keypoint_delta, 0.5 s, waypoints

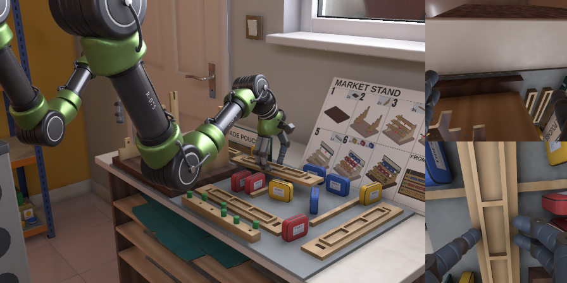R 158 499 1238, 5 100 -4, -77 1 -64, 37, tips 0 -27 145, 12 28 147, -12 28 146. L -261 419 1538, 29 95 -10, 80 -18 57, 126, tips 0 75 145, 12 -74 147, -12 -74 147. Base. Camera 1419, -1 33 94, 100 3 0

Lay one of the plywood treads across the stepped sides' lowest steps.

R444320522494495521513503544t500519493i500484495m500486496 L499500499501499501501499501 B500500500
